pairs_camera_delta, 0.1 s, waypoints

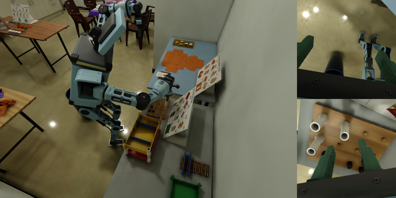R 160 -13 1253, 0 66 75, 27 73 -63, 42. L -89 -646 1347, 0 66 75, 12 75 -65, 110. Base. Camera 1070, 0 -66 -75

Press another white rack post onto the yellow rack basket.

R: position x=+2 y=+8 z=+18 rotation rx=+0.1 ry=+0.1 rz=-0.6 | L: position x=+0 y=+0 z=-1 | base forward=+0 left=+0 turn_left=+0.0
